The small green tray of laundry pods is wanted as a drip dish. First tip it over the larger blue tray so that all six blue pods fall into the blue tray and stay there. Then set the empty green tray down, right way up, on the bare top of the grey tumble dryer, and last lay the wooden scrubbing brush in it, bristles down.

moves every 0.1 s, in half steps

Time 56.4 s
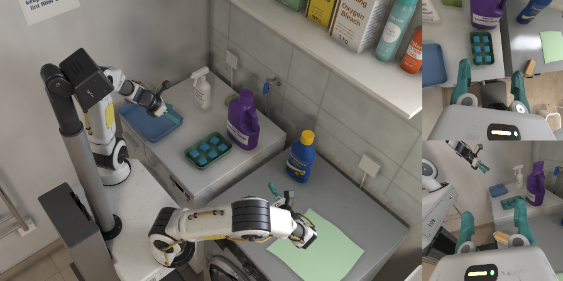C550 R546784439442507581582499558072e530719376 L473790528566573518537490408072e425694467

R498498499 L498498499
L498500499498498499500
L502502501493492496500
L508508505482480491500
L520512510468466483500
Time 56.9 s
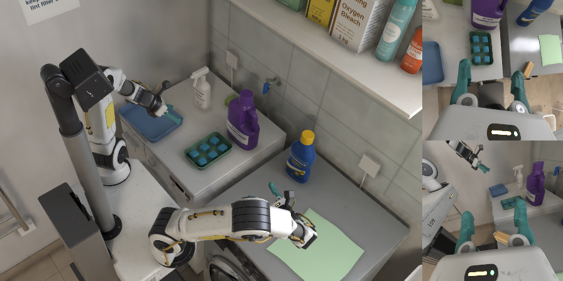C550 R546784438442507581582499558072e530719376 L473790528566573518540487409072e426694469

L528518515452452475500
L535526519438438466500e512514564
L542532526424422460500e509522576
L546536531409410453500e505530586
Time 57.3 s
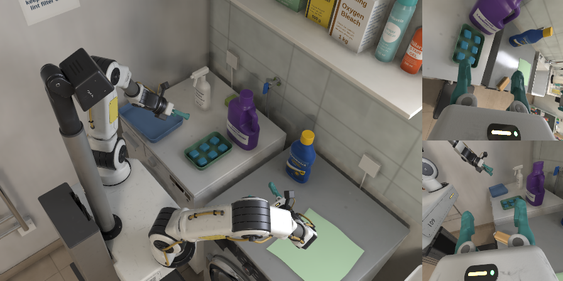C550 R546784438442507581582499558072e530719376 L481796532573566519563445445072e428697480

R496498500 L548540537396398444500e502540595
L546546543384388437500e495552603
L540552549372378430500e485564604
L534556554363370421500e476578603
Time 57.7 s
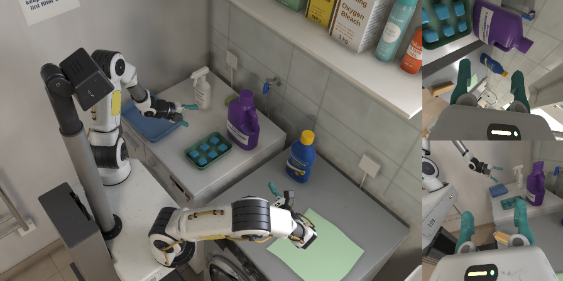C550 R546784439443507581582499558072e530718376 L490805540580553530538418543072e427706499

L524560555356364413500e466588596
L514566553352360405500e457598591
L501572548350356400500e450608580
L490574539352354398500e445612565
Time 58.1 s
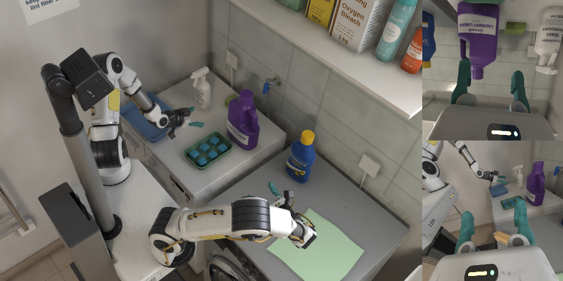C550 R546784439442507581582499558072e530718376 L494817550571547553441498581072e420724516

L484578525353350396500e442616551
L481576512360352399500
L482574496369354404500
L487566483378360412500
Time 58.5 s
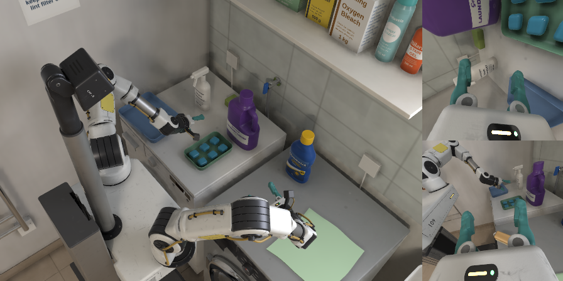C550 R546784439442507581582499558072e530718376 L491832554548563561442575467072e409746524

L494554472386370422500
L498540468399382432500
L504528467410396444500
L507516469423414454500
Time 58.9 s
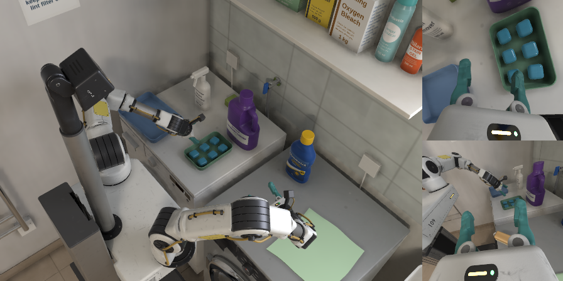C550 R546784439442507581582499558072e530718376 L491841548538581544527535411072e401764524

L510508473438432464500
L507504481455450474500
L504502486472468485500
L501500494485486493500
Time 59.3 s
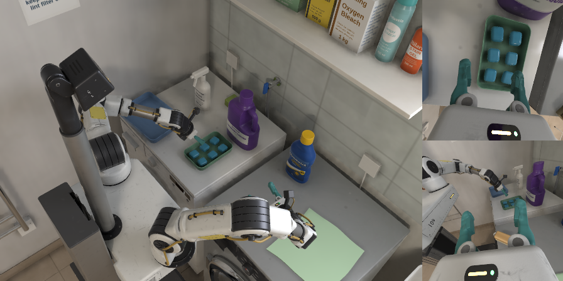C550 R546784439442507581582499558072e530718376 L493843544541586530563498422072e398772522

hold
hold
hold
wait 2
L497496498
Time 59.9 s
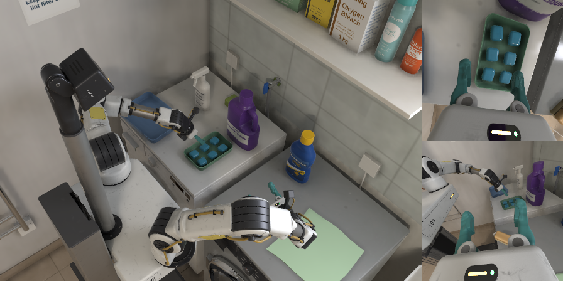C550 R546784439442507581582499558072e530718376 L493843544541587529564495423072e398772522

hold
hold
hold
L496506502498500499460
L496518507494502499460
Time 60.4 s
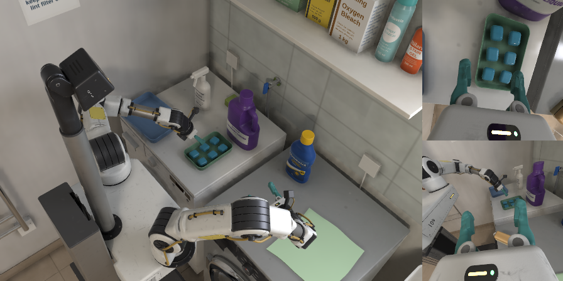C550 R546784439442507581582499558072e530718376 L493843544541587528564495423072e397772522

L493534512486506500460
L490546515479508499500
L489552521477510500500
L489550521478508498460
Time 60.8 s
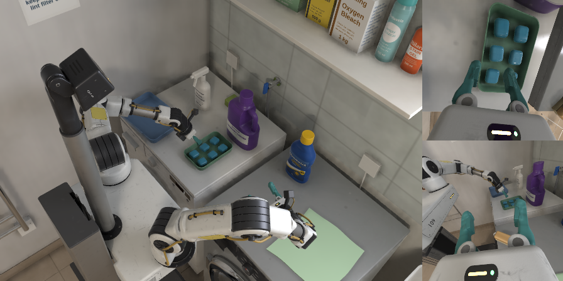C550 R546784439442507581582499558072e530718376 L491851547542589516560486421032e399773522

L491540518482506498500
L494526510487504499500
L495512504
L497502501498502499500
